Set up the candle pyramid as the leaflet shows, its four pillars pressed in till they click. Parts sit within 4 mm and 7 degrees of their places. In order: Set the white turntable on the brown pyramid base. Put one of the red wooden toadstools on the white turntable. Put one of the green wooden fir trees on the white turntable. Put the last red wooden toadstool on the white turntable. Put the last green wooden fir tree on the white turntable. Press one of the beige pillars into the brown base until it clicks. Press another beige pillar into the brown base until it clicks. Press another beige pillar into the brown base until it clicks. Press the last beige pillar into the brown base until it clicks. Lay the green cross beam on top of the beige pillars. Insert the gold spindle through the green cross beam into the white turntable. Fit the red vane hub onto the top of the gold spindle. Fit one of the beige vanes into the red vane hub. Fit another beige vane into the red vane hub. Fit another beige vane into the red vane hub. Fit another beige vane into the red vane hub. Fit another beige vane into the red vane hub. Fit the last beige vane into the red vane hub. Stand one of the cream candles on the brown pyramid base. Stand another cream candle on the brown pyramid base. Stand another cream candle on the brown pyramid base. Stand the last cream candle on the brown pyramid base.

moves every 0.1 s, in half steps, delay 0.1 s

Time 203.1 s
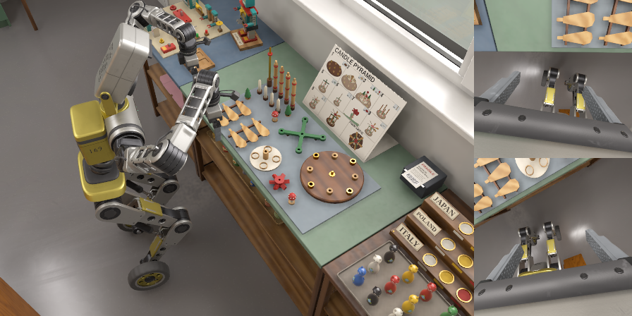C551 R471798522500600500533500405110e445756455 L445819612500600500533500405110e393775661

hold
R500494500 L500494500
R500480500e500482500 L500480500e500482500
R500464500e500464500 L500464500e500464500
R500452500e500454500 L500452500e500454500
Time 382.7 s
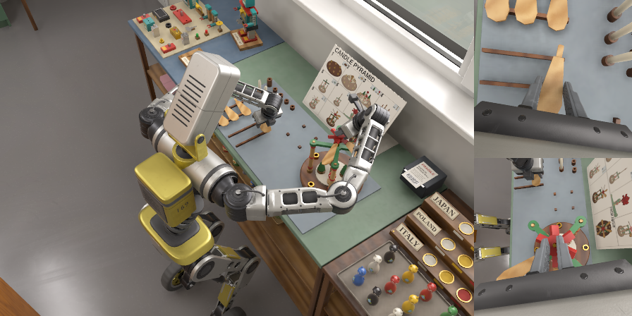C551 R582808522463582544577500564013e570785437 L517862583484592535591501541036e458797583

L527466465487532493500e496482504
L527468463486532492500
L526468464484534493500
L526468464484534493500
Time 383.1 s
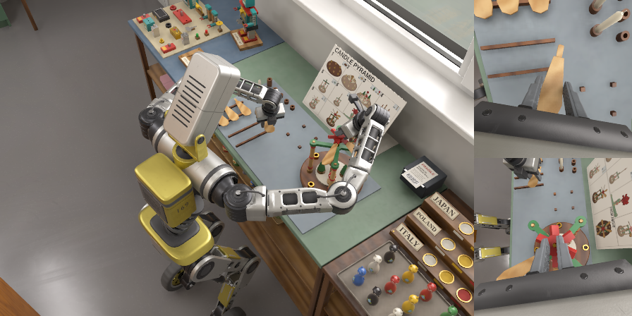C551 R582808522463582544577500564013e570785437 L522855576496596527598499517036e457794584

L526468464486534495500
L526468464486534495500
L526466464484534493500
L524466463484534493500
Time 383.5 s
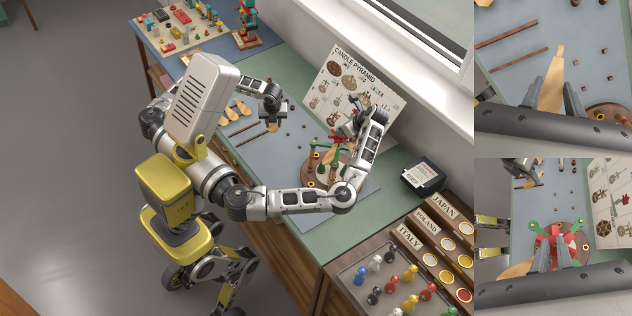C551 R582808522463582544577500564013e569785437 L528848568506598516600495492036e457792585

L524466463486534492500
L524468463486534492500
L524468463486534495500
L524468463486534495500e511488494
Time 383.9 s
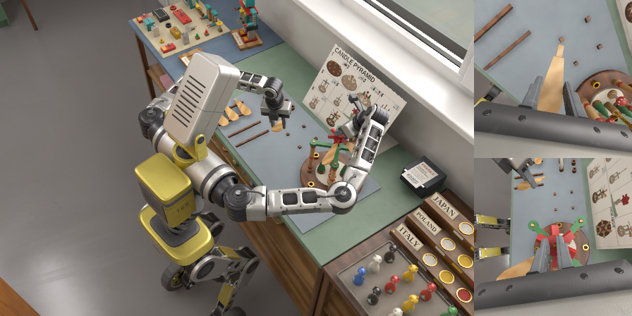C551 R582808522463582544577500564013e569785437 L533841560514599503594488468036e458790584

L526466461484534493500
L524466463484534493500
L522466463486534495500
L522466463487534493500
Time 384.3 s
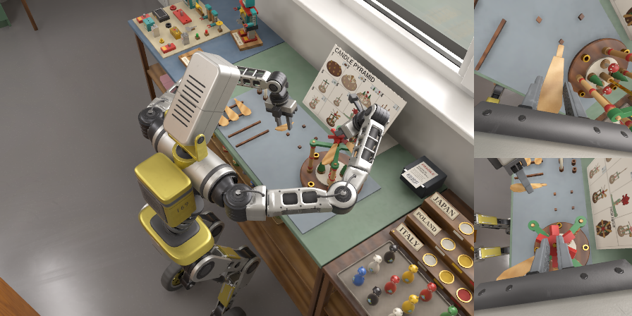C551 R582808522463582544577500564013e570785437 L538833551517598488582479447036e461789583

L523466461486534492500
L523466461484534493500
L522466463484534493500
L522466463484534493500
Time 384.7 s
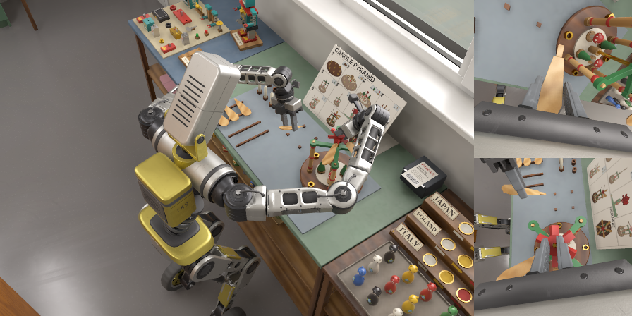C551 R582808522463582544577500564013e570785437 L542826543517595473565468431036e465789579

L520466461487534493500
L520464461487534493500
L520464464486532495500
L520464464484532493500
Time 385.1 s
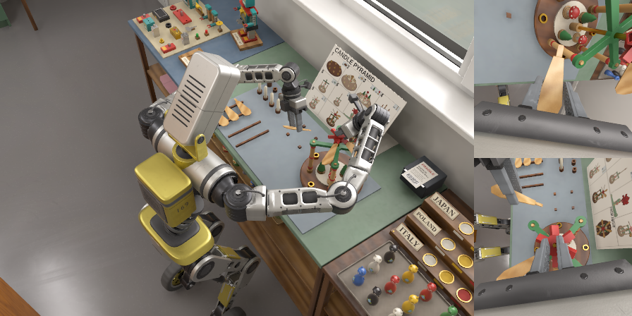C551 R582808522463582544577500564013e570785437 L547818535513590459544458421036e471788574

L520466464486534492500
L520466464487534493500
L523470464487532493500
L523478470489526495500
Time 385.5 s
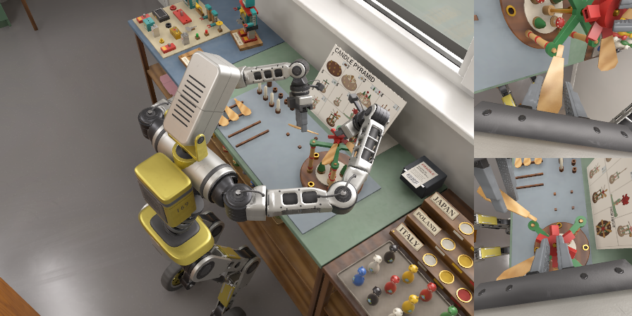C551 R582808522463582544577500564013e570785437 L551810527505585447522448418036e479786566

L525486477491518497500
L521492484494512497500
L517500491
L511502497
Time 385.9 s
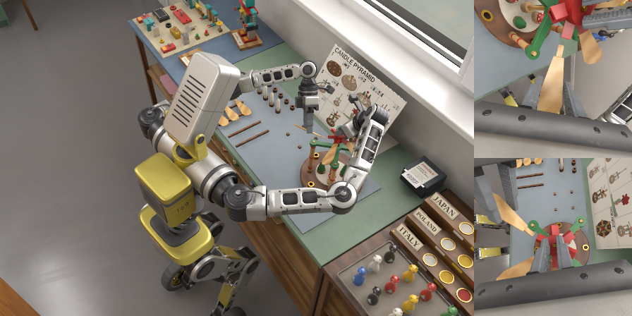C551 R582808522463582544577500564013e570785437 L555808522500581442510442419036e485783556

hold
hold
hold
L504500501
L506498503
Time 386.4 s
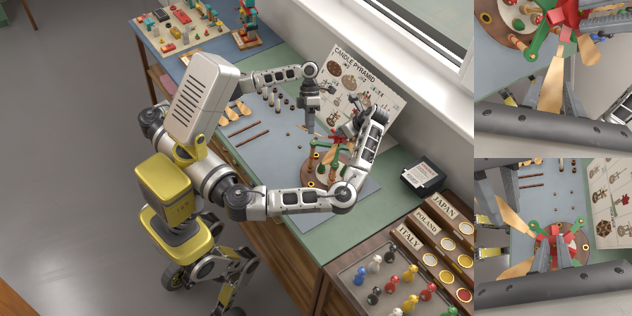C551 R582808522463582544577500564013e570785437 L556808522501581442510442419036e486782554

L506496503500502500500
L506496503
L507496504
L507496504
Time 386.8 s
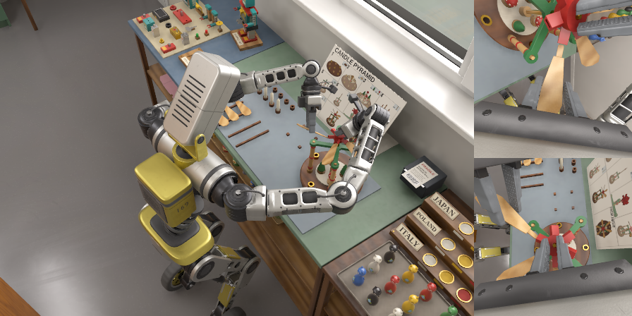C551 R582808522463582544577500564013e570785437 L557807523500581442509442419036e488781551

L506502500503494494500
L501508496504490487500
L498512496502490483500e466528565
L498510496501490484500e470518552
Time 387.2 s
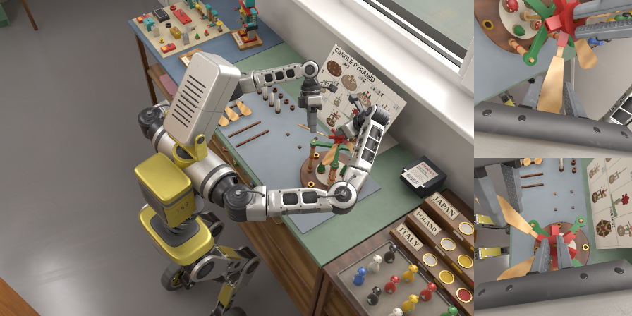C551 R582808522463582544577500564013e570785437 L558807522506582444509443418036e486782555

L501508496
L501504499500498497500
hold
hold
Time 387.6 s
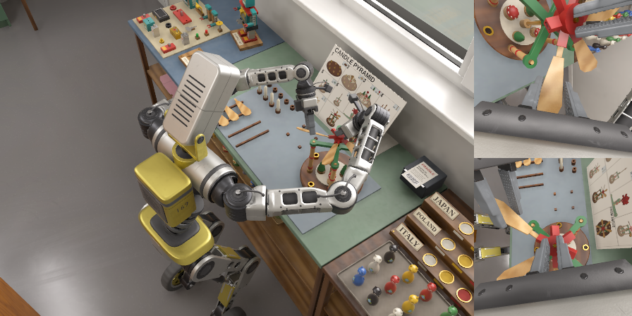C551 R582808522463582544577500564013e570785437 L558809522514582444509443418036e482785562

L503508497503490489500
L504516490504482476500
L505520489503478470500
L508518488502480472500
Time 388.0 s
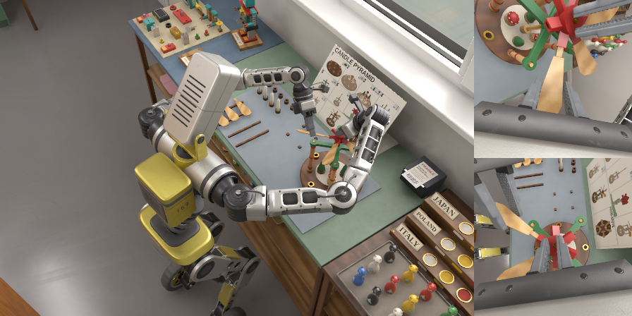C551 R582808522463582544577500564013e570785437 L558810521525581447509443418036e478788567

L513512493501488482500
L516506498500494494500
L514502491500486500500
L509500479500472500500
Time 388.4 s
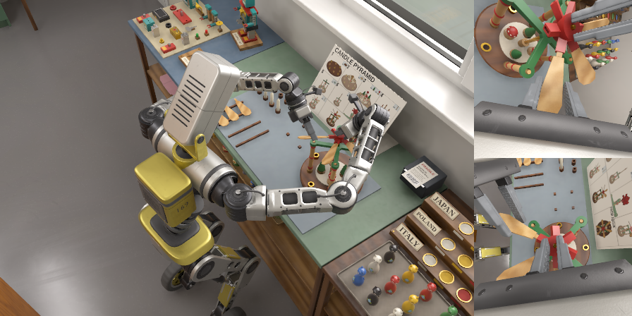C551 R582808522463582544577500564013e570785437 L561813519541577451510443419036e474792572

L506500473500466500500
L508500474499468499500
L511500474499468499500
L512500473499466499500
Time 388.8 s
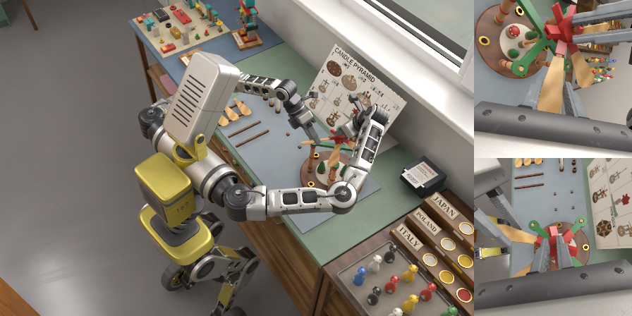C551 R582808522463582544577500564013e570785437 L562813514551577462528443423036e474789571

L513500474499466501500e519476480
Re503502500 L514500477499466501500e516472477
L515500478500466500500
L518500478500466500500
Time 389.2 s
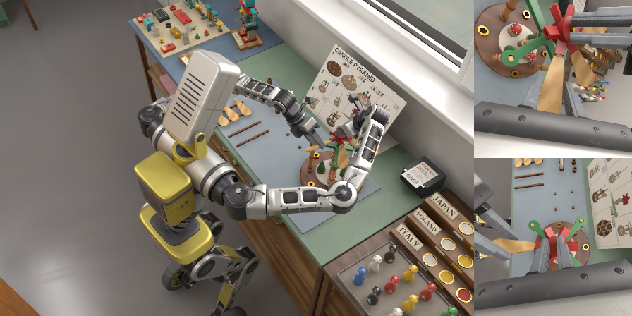C551 R582808522463582544577500564013e570784437 L565813509559577476546443432036e478784568

L519500480497466500500
L519500480499466499500
L521500481500466500500
L522500482500466500500
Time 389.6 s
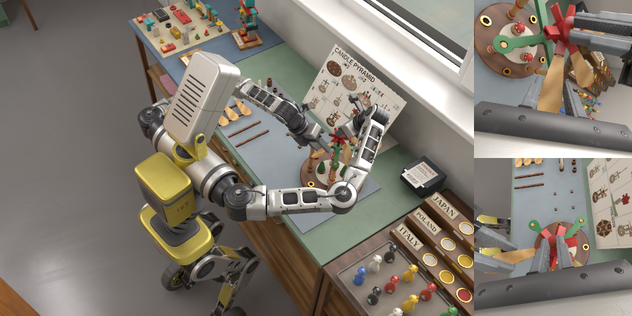C551 R582808522463582544577500564013e570785437 L568813505564577492562443447036e483781560

L522500485499466499500
L522500488499470499500
L517500497500482500500
L510500504
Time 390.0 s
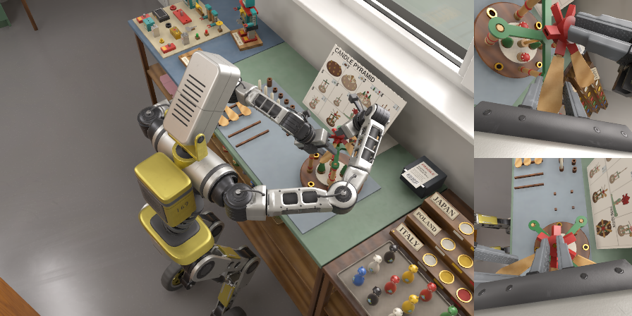C551 R582808522463582544577500564013e570785437 L573813501564577507573442464036e489779549

hold
L502500504500500500500
hold
hold
L503502503500498500516
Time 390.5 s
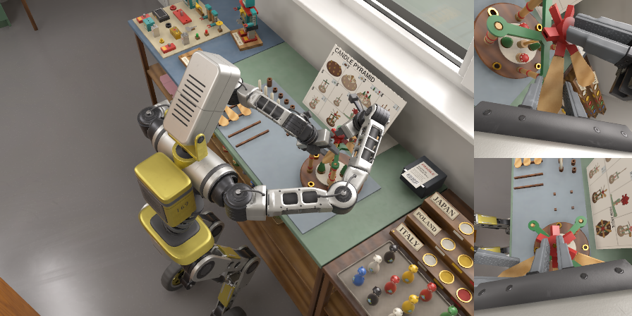C551 R582808522463582544577500564013e570785437 L574813502563577509575443466036e489779548

hold
L501502501
hold
L496496499
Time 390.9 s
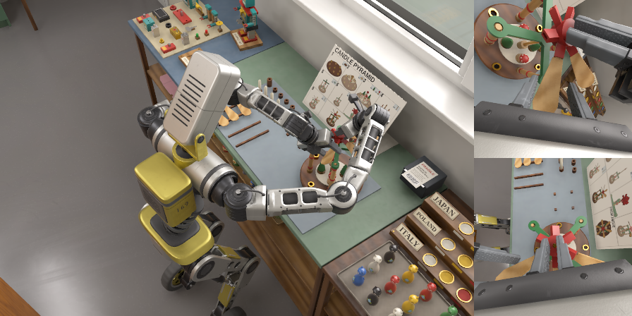C551 R582808522463582544577500564013e570785437 L574813502563577510575443467052e489779548

L493490499
L484484499e494480506
L472476501501500501500e489478514
L459478511500498503500e486482523
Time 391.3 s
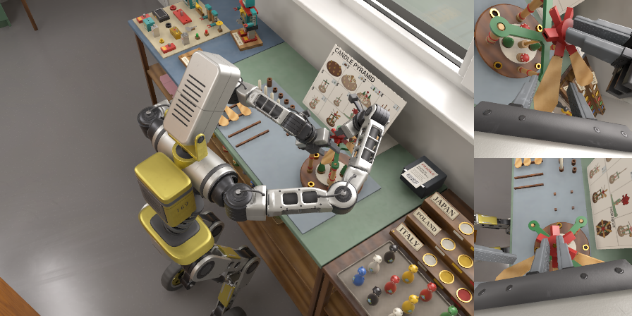C551 R582808522463582544577500564013e570785437 L572811501563577510575443467052e489777548

L450488524500494506500
L442504544500488508500
L436522558500484511500
L433536571502482513500
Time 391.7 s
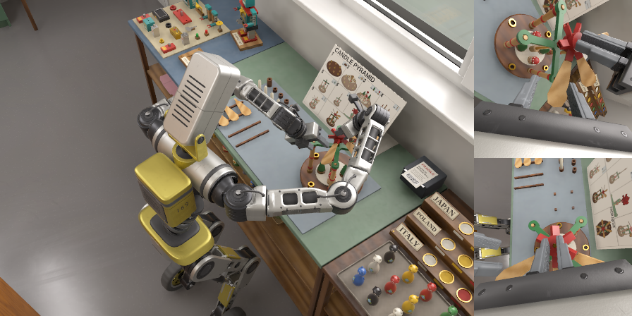C551 R582808522463582544577500564013e570785437 L562808507560579513578445470052e484774556

L431542575502480516500e462512558
L430544577502478516500e460512553
L431544575502478516500e456510552
L431546575500480514500
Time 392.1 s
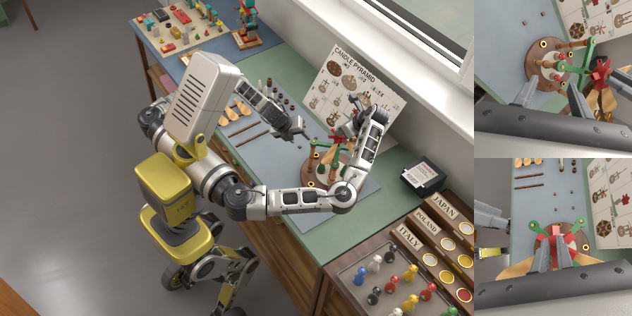C551 R582808522463582544577500564013e570785437 L547816522550584521587454481052e477777568

L431544575500480514500
L428544575502480516500
L430542574503480514500
L430542574502480513500e444514538
